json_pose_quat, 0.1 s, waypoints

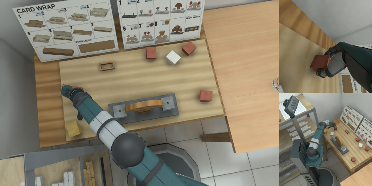R 329 671 45, 29 0 -96, 1 100 0, 49, tips 15 12 125, 21 74 126, 4 77 126. Base. Camera 216 297 1087, 21 7 -98, 35 -94 1
{"arm": {"position": [0.329, 0.671, 0.045], "rotation": [0.148, 0.005, 0.989, 0.000], "gripper": 0.049, "thumb": [0.015, 0.012, 0.125], "index": [0.021, 0.074, 0.126], "middle": [0.004, 0.077, 0.126]}, "base": [0.000, 0.000, 0.000]}

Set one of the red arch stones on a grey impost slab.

{"arm": {"position": [0.331, 0.671, 0.045], "rotation": [0.048, 0.133, 0.990, -0.004], "gripper": 0.034, "thumb": [0.015, 0.015, 0.125], "index": [0.021, 0.073, 0.126], "middle": [0.004, 0.075, 0.126]}, "base": [-0.001, 0.000, 0.000]}
